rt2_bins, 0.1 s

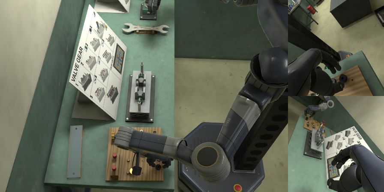R 431 -331 223, 12 27 -96, 37 88 29, 32, tips 15 24 124, 24 70 125, 6 70 125, -10 40 66, -21 39 59. L 389 330 44, 0 0 -100, 99 13 0, 25, tips 15 -27 125, 24 -66 125, 6 -67 125, -10 -41 65, -22 -39 59. Base. Camera 417 814 1217, 3 -56 -83, -100 -5 0

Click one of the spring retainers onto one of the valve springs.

0 128 128 128 128 128 128 171 128 128 128 128 128 128 128 128 128 128 128 128 128 128 128 128 128 124 128 128 128 189 128 128 128 128 128 128 128 128 128 128 128 128 128 128 128 128 128 128
